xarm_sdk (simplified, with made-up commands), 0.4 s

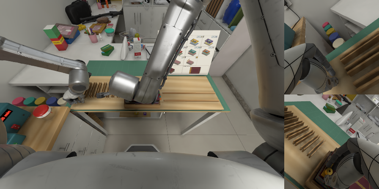R 418 85 113, 0 0 -100, 99 13 0, 19, tips 16 33 134, 25 67 135, 7 69 135, -11 43 71. L 431 386 24, 0 0 -100, 0 -100 0, 0, tips 17 -41 133, 18 -62 134, 7 -47 79, -11 -44 69. Base. Head 0 55. Camera 126 1 538, 57 0 -82, 0 -100 0
right.set_servo_cartesian([417.7, 85.4, 113.3, -180.0, 0.2, 97.4])
right.set_gripper_position(155)
right.move_thumb(15.7, 33.1, 133.6)
right.move_index(25.4, 67.1, 135.2)
right.move_middle(6.5, 69.3, 134.7)
right.move_ring(-11.0, 43.5, 70.6)
left.set_servo_cartesian([431.1, 385.6, 23.9, 179.9, -0.2, 0.0])
left.set_gripper_position(0)
left.move_thumb(17.0, -40.7, 133.1)
left.move_index(17.6, -61.9, 134.1)
left.move_middle(6.7, -47.1, 79.1)
left.move_ring(-10.7, -43.7, 69.5)
base.move(0.0, 0.0, 0.0)
head.move(0.0, 54.9)

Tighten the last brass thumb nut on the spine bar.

right.set_servo_cartesian([417.6, 85.4, 113.2, -180.1, -0.1, 123.1])
right.set_gripper_position(57)
right.move_thumb(16.3, 37.7, 132.2)
right.move_index(25.1, 65.7, 134.6)
right.move_middle(6.5, 66.5, 134.4)
right.move_ring(-11.0, 43.4, 69.8)
left.set_servo_cartesian([430.7, 386.2, 18.7, 179.9, 0.0, -0.1])
left.set_gripper_position(26)
left.move_thumb(16.7, -36.6, 134.1)
left.move_index(17.0, -65.6, 135.2)
left.move_ring(-10.7, -43.7, 69.2)
